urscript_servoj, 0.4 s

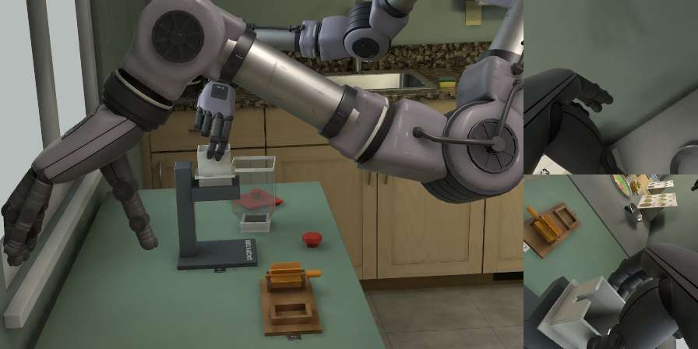R joints 23 41 64 78 -91 -112, 488 -495 241, 28 2 -96, -2 100 1, 52, tips 15 12 124, 23 79 125, 5 79 125, -12 42 56, -28 40 51. L joints 27 26 95 26 -84 2, 592 425 389, 0 0 -100, -100 0 0, 96, tips 15 12 123, 26 -105 124, 5 -106 125, -16 -106 122, -40 -102 103. Torso joints 733. Base. Camera 445 1163 660, -3 -96 -28, -100 4 -4
servoj([0.4075, 0.7188, 1.1153, 1.3595, -1.5864, -1.9587]) # right
rq_move(118) # right
set_thumb([0.015, 0.012, 0.124]) # right
set_index([0.023, 0.079, 0.125]) # right
set_middle([0.005, 0.079, 0.125]) # right
set_ring([-0.012, 0.042, 0.056]) # right
set_little([-0.028, 0.040, 0.051]) # right
servoj([0.4747, 0.4586, 1.6541, 0.4528, -1.4737, 0.0378]) # left
rq_move(0) # left
set_thumb([0.015, 0.012, 0.123]) # left
set_index([0.026, -0.105, 0.124]) # left
set_middle([0.005, -0.106, 0.125]) # left
set_ring([-0.016, -0.106, 0.122]) # left
set_little([-0.040, -0.102, 0.103]) # left
set_torso([0.733])
set_base([0.000, 0.000, 0.0000])

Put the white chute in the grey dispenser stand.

servoj([0.4281, 0.6890, 1.0409, 1.3242, -1.5698, -2.0143]) # right
rq_move(157) # right
set_thumb([0.018, 0.050, 0.114]) # right
set_index([0.022, 0.061, 0.122]) # right
set_middle([0.005, 0.058, 0.119]) # right
set_little([-0.028, 0.040, 0.050]) # right
servoj([0.4747, 0.4590, 1.6539, 0.4537, -1.4735, 0.0379]) # left
